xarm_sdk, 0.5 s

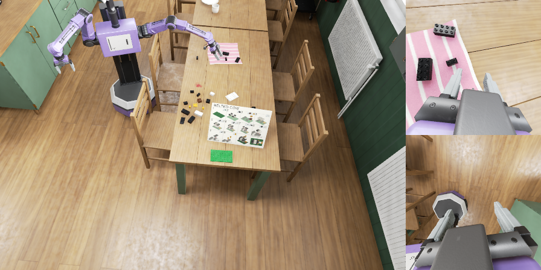R 399 -431 959, 0 0 -100, 0 -100 0, 94. L 383 840 818, 42 44 -79, 73 -68 0, 52. Base. Camera 2152 92 2431, -52 19 -84, 28 96 4
right.set_servo_cartesian([399.0, -430.8, 958.8, -180.0, 0.0, 0.0])
right.set_gripper_position(850)
left.set_servo_cartesian([383.1, 840.0, 818.4, 179.7, -37.4, 47.0])
left.set_gripper_position(466)
base.move(0.0, 0.0, 0.0)

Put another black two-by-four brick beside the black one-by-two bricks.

right.set_servo_cartesian([399.1, -430.7, 958.6, -180.0, 0.0, 0.0])
left.set_servo_cartesian([295.1, 930.8, 811.5, 180.0, -35.5, 57.1])
base.move(-0.1, 0.0, 0.0)
